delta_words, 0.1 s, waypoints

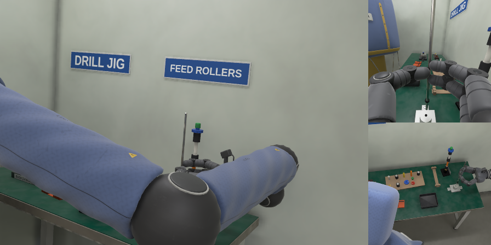R 16 270 1002, -83 0 56, 56 -1 83, 0, tips 0 -11 158, 15 9 159, -15 9 159. Camera 441, 1 13 99, 100 -9 0

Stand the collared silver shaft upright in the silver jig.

R down 7 away 1 tipaway 0t500510494i500492495m500492495
